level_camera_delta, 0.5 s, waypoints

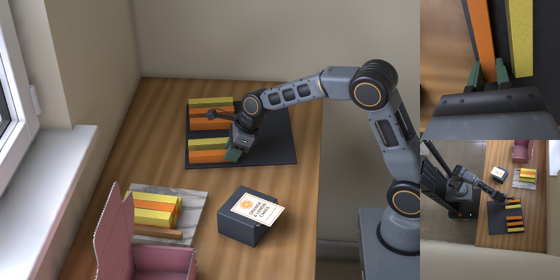R -9 1261 1551, -42 91 0, 0 0 100, 25. Camera 1292, -3 61 79, 100 6 0

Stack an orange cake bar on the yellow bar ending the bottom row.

R504485500500500500498
